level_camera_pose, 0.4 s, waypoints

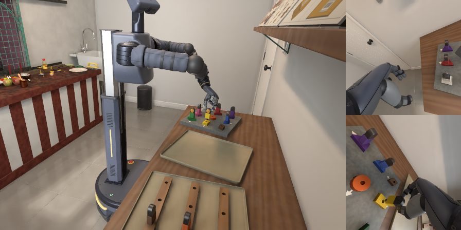R 246 471 1254, -23 90 -37, 85 0 -52, 11, tips 15 29 124, 15 65 125, 6 45 62, -10 42 56, -22 42 51. L 223 355 1601, 0 100 0, -97 0 -22, 51, tips 15 -13 124, 24 -79 125, 6 -80 125, -10 -40 66, -21 -39 60. Base. Camera 597, 2 39 92, 100 -5 0
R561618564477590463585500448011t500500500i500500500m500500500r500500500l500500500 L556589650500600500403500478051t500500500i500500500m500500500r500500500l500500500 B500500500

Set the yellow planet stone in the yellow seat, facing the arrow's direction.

R562619564477590463585500448000t501515496i502485495r501499500l501499500 L556589650500600500403500478052t500499500r500500499
